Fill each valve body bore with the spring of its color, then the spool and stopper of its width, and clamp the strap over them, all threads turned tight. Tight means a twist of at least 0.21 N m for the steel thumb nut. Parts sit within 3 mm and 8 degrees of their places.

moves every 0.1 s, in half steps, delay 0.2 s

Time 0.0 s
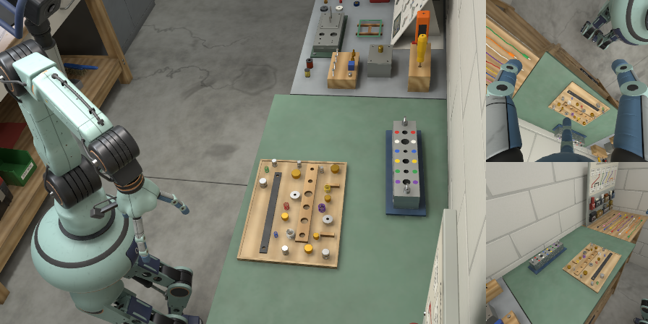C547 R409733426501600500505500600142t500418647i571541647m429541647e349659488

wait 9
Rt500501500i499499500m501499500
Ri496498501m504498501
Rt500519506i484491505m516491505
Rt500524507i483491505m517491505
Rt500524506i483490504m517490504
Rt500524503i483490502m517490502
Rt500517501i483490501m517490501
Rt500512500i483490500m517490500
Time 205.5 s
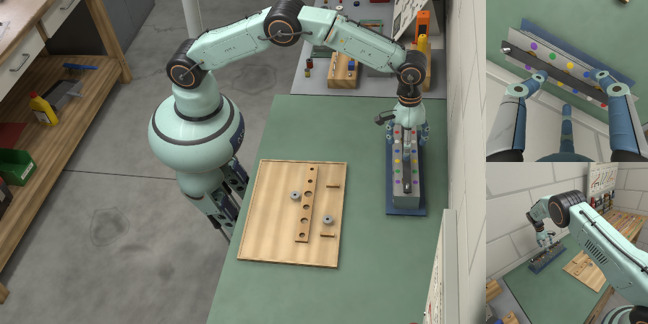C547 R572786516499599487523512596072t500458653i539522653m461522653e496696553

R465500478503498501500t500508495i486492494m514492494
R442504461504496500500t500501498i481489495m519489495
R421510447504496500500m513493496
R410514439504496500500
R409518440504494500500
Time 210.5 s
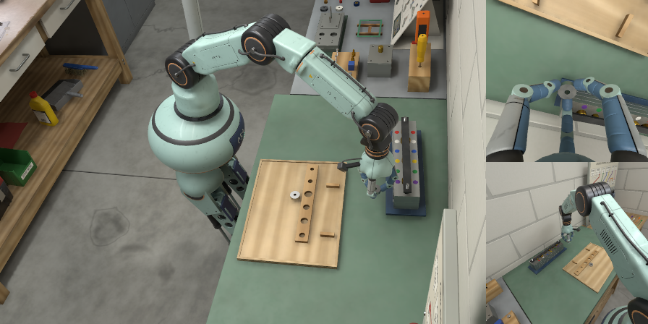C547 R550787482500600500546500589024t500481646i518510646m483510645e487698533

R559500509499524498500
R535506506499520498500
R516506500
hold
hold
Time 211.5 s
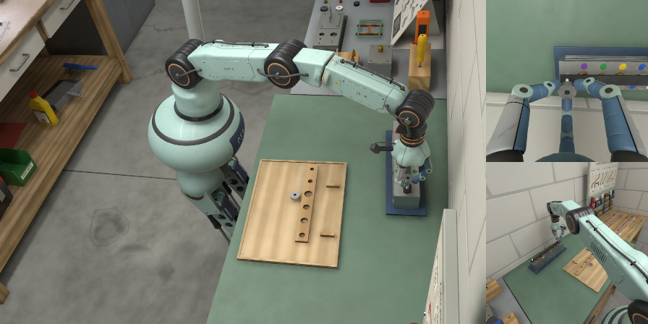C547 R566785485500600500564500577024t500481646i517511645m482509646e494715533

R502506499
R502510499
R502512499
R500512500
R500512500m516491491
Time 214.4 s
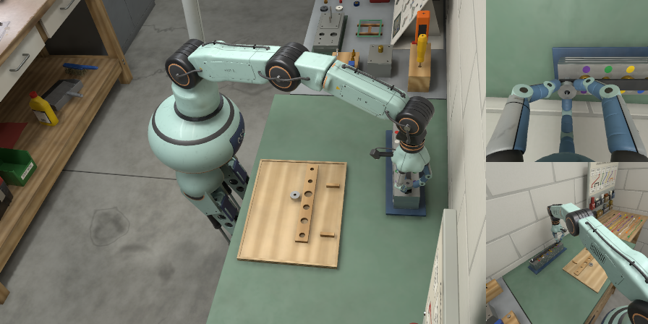C547 R566791485500600500571500571024t500481646i517510646m483510645e495717532

R500500500500610500500
R500500500500614500500
R500500500500614500500
R500500500498612501500
R500500500498614501500
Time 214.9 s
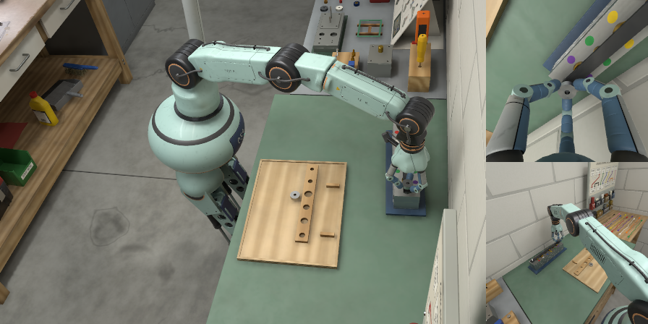C547 R566791485500600500599500485024t500481646i518510646m483510645e495718532

R500500500499614498500
R499500498499614498500
R499500498500612500500
R500502500498612501500t500514493
R500502500498616501500
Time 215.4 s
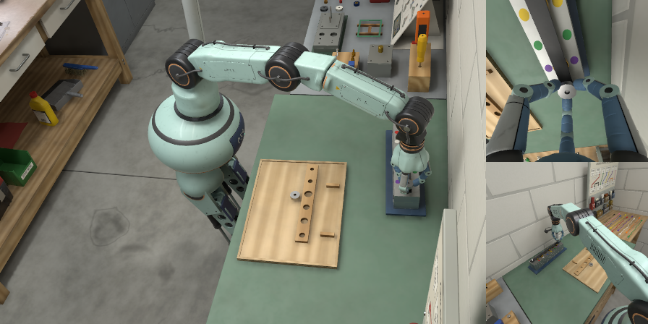C547 R566791485501600500535500406024t500480646i518510646m483510645e495717532

R500500500500614500500
R499500498500614500500
R499500498498616501500
R499500498498616501500
R499500498500614500500
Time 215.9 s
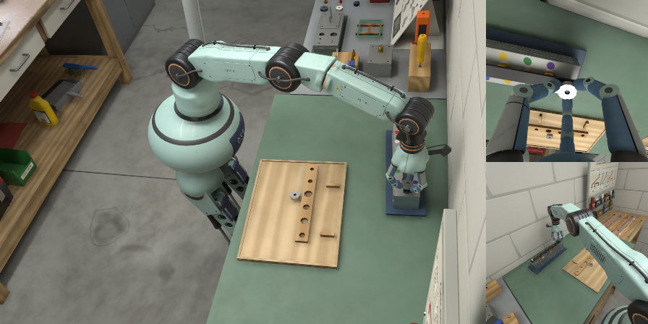C547 R567791485500600500434500425024t500481646i518509646m483510645e495717532

R499500498500614500500
R499500498498614501500i483492491m515489491
R500500500498608501500
R500500500500568500500
R500500500500524500500
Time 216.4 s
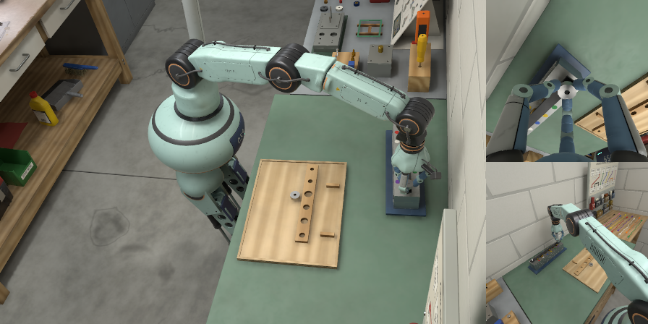C547 R567791485500600500402500521024t500481646i517510646m483510645e495718532

hold
R500500500500500500500
Rt500511495i487494494m512492494
Rt500504498i496498498m504497498
R500500500500496500500t500499500i501500500m499500500
R500502500500482500500t500497500i503501500m497501500
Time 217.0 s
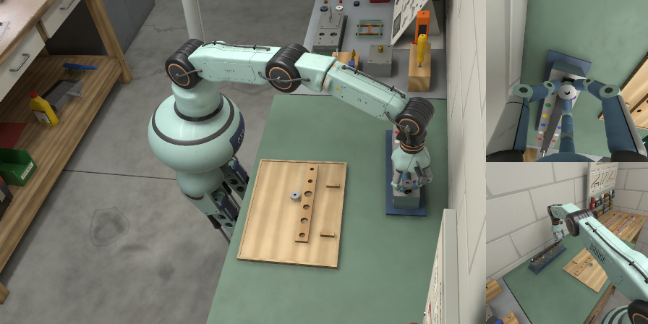C547 R567791485500600500408500540025t500480646i518510646m482510646e495718532

R500502500500462500500t500497500i503502500m497501500
R500500500500428500500i502501500
R500498500500400500500m500501500
R500498500502384499500t500498500i501501500m499501500
R500500500502380499500t500498501
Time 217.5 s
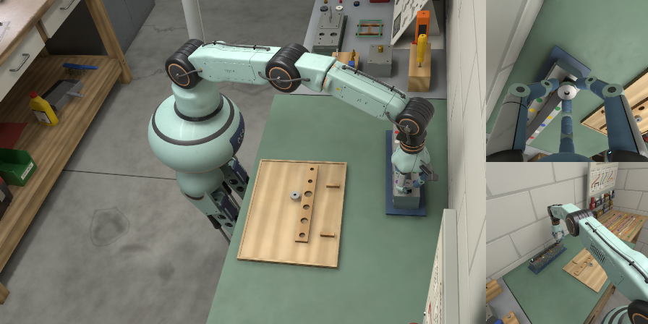C547 R567791485500600500400500490032t500477646i521512646m479512646e495717532

R499500498500380500500t500498501i501501501m498501501
R500498500500382500500i501501501
R500498500502380499500t500499500
R500500500502382499500
R500500500500380500500
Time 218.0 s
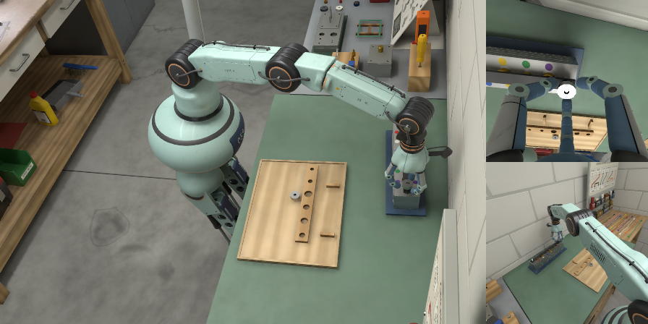C547 R567791485500600500464501407036t500474647i523513647m477513647e495717532

R500498500500384500500
R500498500500382500500
R500500500502382499500
R500500500503384501500
R500500500500380500500
